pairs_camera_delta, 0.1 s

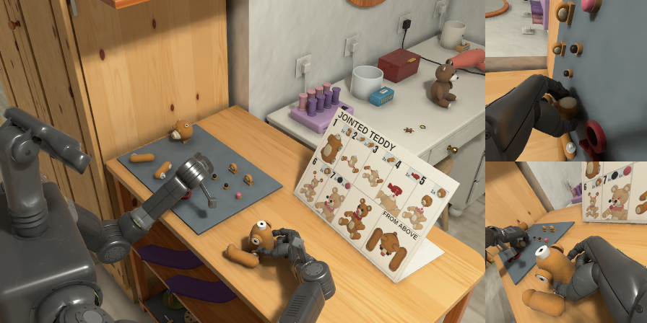R 63 217 1339, -79 7 61, 47 -57 68, 27, tips 17 20 124, 14 79 126, 6 45 62, -10 43 56, -22 42 51. L -160 50 1585, -52 28 81, -67 47 -58, 31, tips 15 -23 125, 24 -69 126, 6 -69 126, -10 -40 66, -21 -39 59. Base. Camera 1028, -1 -80 -61

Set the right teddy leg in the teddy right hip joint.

R: position x=+0 y=+1 z=+1 rotation rx=-0.2 ry=+0.0 rz=+0.1 grip=-15 thumb thumb_x=+0 thumb_y=+22 thumb_z=-5 index index_x=+4 index_y=-27 index_z=-6 middle middle_x=+0 middle_y=+0 middle_z=+0 ring ring_x=+0 ring_y=+0 ring_z=+0 little little_x=+1 little_y=-1 little_z=+0 | L: position x=+0 y=+0 z=+0 grip=-17 thumb thumb_x=+3 thumb_y=-33 thumb_z=-13 index index_x=-2 index_y=+14 index_z=-5 middle middle_x=-1 middle_y=+15 middle_z=-7 ring ring_x=+0 ring_y=+0 ring_z=-3 little little_x=+0 little_y=+0 little_z=-3 | base forward=+0 left=+0 turn_left=+0.0
